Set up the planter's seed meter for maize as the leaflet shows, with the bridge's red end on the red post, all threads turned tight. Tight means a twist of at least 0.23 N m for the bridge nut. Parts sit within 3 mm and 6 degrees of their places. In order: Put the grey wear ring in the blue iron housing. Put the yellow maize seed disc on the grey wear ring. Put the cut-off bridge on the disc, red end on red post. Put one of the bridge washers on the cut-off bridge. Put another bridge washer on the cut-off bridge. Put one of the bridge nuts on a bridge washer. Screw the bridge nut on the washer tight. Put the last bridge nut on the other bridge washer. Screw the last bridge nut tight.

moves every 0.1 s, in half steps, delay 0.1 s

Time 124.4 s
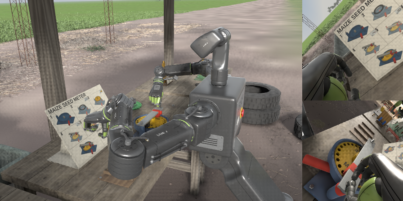C521 R503651629497600492468492406005t518532607i519560608m507544567r490540559l479540554e579594639 L437627496476597509583525450015t517474606i517431608m506457574r490460566l478461560e478595402

R503500503499600502500t500510495m500500497l500501498
R504500501499588502500
R504500501500580500500m500501498r499501499l500501499
R504500501500574500500
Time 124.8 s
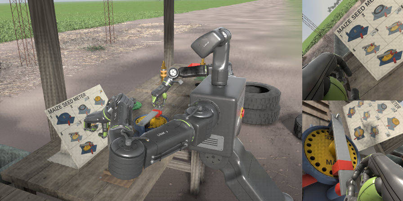C521 R503651629493600496412492452005t518532607i519560608m507544563r490541557l478541551e599597636 L437627496476597509583526450015t517474606i517431608m506457574r490460566l478461560e478595402

R504500501502570501500
R504500501502568501500
R504502501499568502500
R504502501499570502500
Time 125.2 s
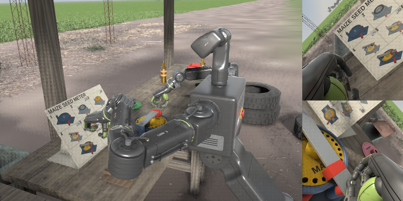C521 R503651630492600501400492503005t518532607i519560608m507545562r490542556l478541551e606598634 L437627496476597509583525450015t517474606i517431608m506457574r490460566l478461560e478595402

R504500501500572500500
R504500501500580500500e453488516
R502500501500590500500 Le499500502
R503500499499598502500e398476520 Le502504501
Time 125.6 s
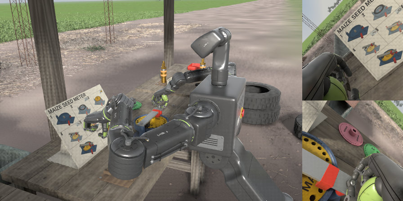C521 R504651630493600505416492554005t518532607i519560608m507545562r490542556l478541551e601597635 L437627495476597509583525450015t517474606i517431608m506457574r490460566l478461560e478594402

R503500499499606502500
R503500499500610500500
R503502499498612499500e365486493
R501502498498614499500e377474484
